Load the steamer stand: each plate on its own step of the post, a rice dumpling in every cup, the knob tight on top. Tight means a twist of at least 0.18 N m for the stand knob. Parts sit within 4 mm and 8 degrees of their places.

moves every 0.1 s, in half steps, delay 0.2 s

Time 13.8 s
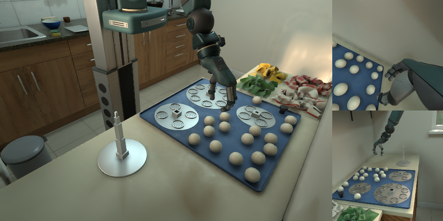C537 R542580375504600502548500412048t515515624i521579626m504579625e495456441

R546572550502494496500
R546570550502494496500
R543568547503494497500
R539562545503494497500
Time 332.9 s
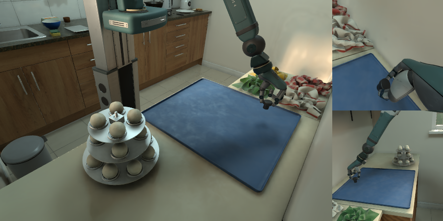C537 R598597408501600500582499443016t515525624i515568625m506544564e524476453

R400472457500516503500
R398472455501518501500
R397472456501518501500
R397474456501518501500
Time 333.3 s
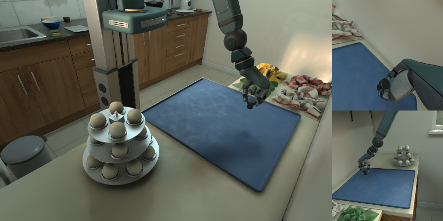C537 R576591399500600500574500433016t515525624i515568625m506544563e513465448

R398474455500520500500
R397472456500520500500
R397472456501520501500
R397472456501520501500
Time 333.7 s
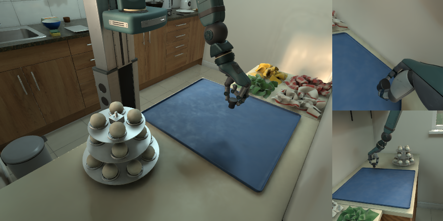C537 R554585390501600500563500423016t515525625i515568625m506544563e502456445

R397472456500522500500
R397472456500522500500
R395472458500522503500
R395472458500522503500
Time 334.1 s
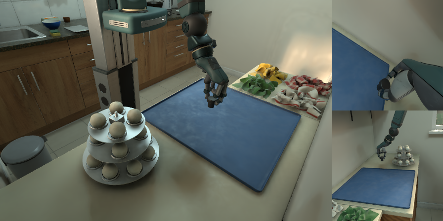C537 R532579382501600500550500413016t515525625i515568625m506544563e490450443

R397472456500522500500
R397472456500522500500
R395474458500522500500
R395472458499522501500
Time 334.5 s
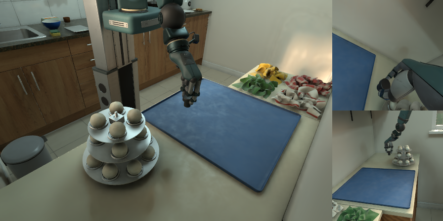C537 R510573373500600500534500406016t515525625i515568625m506544563e479446443

R395472458501522501500
R394472459501522501500
R395472458499522501500
R397472459499520501500
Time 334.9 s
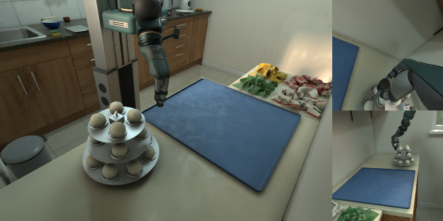C537 R488567364500600501518501402016t515525625i515568625m506544563e468443443

R408478465499518501500
R426490473500514500500
R451508483500508500500
R476524492
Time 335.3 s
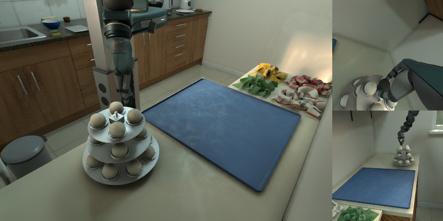C537 R468562356500600500503500400016t515525625i515568625m506544563e461443442

R492522497500500500500
R497512500500500500500
hold
hold
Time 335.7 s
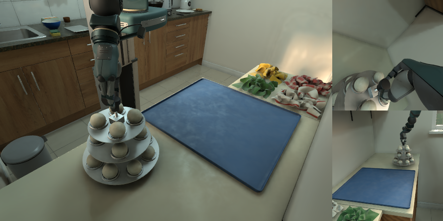C537 R464566354500600500501500400016t515525625i515568625m506544563e459446439

hold
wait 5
R501502501
R501504504
R501508501
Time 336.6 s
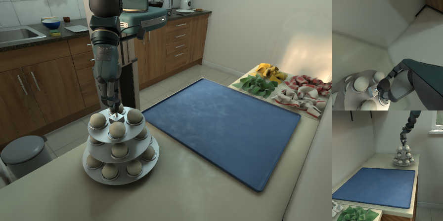C537 R464566354500600500501500400016t515525625i515568625m506544563e459446439

R500508500
R500508500
R501510501
R501510501
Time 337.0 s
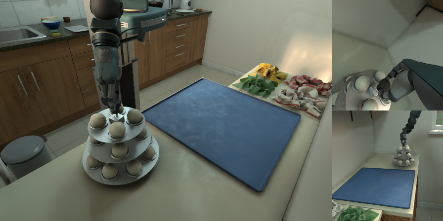C537 R464567354500600500501500400016t515525625i515568625m506544563e459446439

R500510500
R500508500
R500504500
R500502500
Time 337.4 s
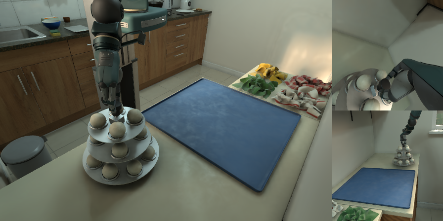C537 R464570354500600500501500400016t514525624i515568625m506544563e459448437

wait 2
Rt501509498i501491498m500500501
Rt500499500i500501500m500500502
Rt499495500i500505500m500500503
Rt494496500i505504500
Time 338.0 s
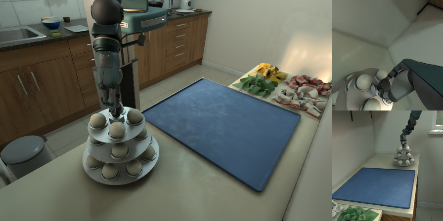C537 R464570354500600500501500400016t514525624i515569625m506544563e459448437

Rt488500500i512500500m500500502
Rt483506500i516494500m500500502
Rt485509500i515491500
Rt493510500i507491500m500500502
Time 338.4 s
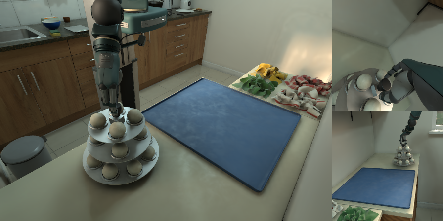C537 R464570354500600500501500400019t503523625i526571625m506544566e459448437

Rt503512500i499489499
Rt509513500i493488497
Rt511508500m500500501
Rt511507500i494492497
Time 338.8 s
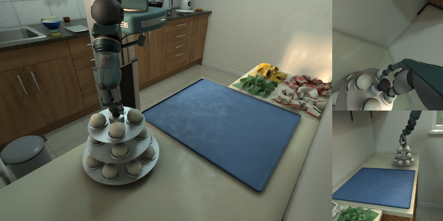C537 R464570354500600500501500400004t497533625i532560625m506544568e459448437

Ri494493497
Rt512506499i493493497
Rt512507498i492493497
Rt514507498i492493497m500500501
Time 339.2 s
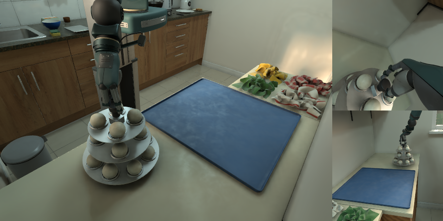C537 R464570354500600500501500400007t500531625i529563625m506544569e459448437

Rt514509497i492492496
Rt513511497i493491497
Rt511512497i494490497
Rt505500500i496501500
